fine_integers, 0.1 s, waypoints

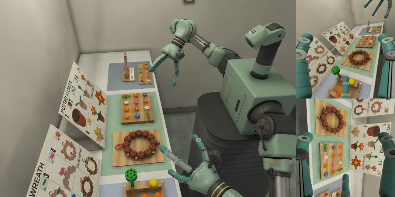R 412 -148 309, 56 39 -73, 81 -42 40, 142, tips 0 -82 147, 71 41 147, -71 41 147. L 407 293 293, 52 -85 -7, -82 -52 23, 142, tips 0 82 147, 71 -41 147, -71 -41 147. Base. Camera 526 714 871, -5 -77 -63, -100 8 -1
41179,-14763,30852,23854,16835,11415,14210,0,-8181,14668,7069,4080,14675,-7070,4081,14674,40724,29305,29303,17037,-7147,13955,14210,0,8202,14656,7109,-4104,14653,-7109,-4104,14653,0,0,0

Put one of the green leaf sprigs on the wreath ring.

41190,-14946,30831,23862,16818,11481,14210,0,-8180,14669,7068,4079,14675,-7068,4079,14675,40738,29142,29358,17053,-7180,13977,14210,0,8202,14656,7111,-4105,14652,-7111,-4105,14652,1407,2180,82
